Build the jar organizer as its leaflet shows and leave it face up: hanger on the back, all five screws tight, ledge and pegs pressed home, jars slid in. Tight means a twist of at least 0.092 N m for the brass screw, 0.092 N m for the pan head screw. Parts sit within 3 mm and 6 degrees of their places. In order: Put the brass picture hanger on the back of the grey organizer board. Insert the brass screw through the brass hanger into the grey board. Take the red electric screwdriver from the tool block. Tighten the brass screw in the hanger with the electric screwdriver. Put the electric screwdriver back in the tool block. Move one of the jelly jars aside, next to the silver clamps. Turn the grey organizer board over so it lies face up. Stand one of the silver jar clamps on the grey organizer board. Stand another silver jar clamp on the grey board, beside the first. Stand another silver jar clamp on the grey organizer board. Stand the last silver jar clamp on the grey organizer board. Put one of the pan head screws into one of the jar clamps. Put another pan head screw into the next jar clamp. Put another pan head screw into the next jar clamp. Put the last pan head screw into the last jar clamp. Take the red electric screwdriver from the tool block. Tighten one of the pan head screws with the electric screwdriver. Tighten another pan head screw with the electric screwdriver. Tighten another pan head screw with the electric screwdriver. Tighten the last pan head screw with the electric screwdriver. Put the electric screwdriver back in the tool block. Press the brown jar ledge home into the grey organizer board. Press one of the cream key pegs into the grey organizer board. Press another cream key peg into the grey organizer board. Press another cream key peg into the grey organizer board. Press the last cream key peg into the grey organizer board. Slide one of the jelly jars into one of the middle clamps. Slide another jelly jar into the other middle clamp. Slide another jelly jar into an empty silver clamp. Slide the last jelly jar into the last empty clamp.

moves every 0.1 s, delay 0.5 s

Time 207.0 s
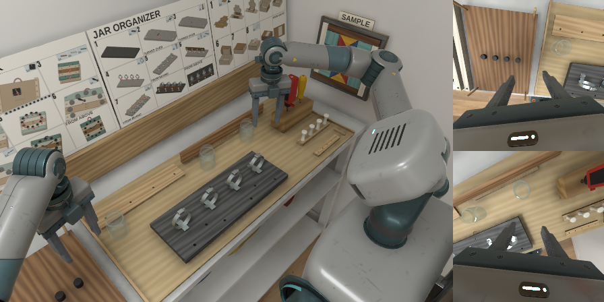C543 R535682485500600500598501519070e619630482 L414679359500600500550500586077e416631275

R530473547501532500500
R532481549501533500500
R530489548501532500500
R525495539501527499500
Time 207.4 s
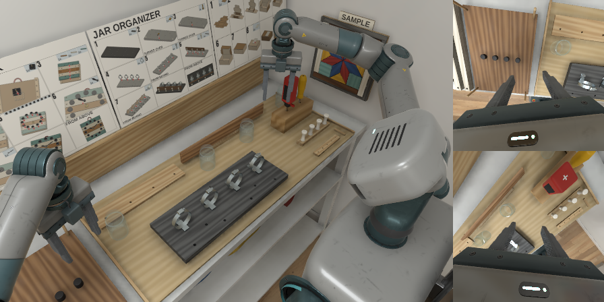C543 R545668500500600499598500483070e624625480 L414679359500600500550500586077e416630275

R517498528501519499500
R509499514501510499500
hold
hold
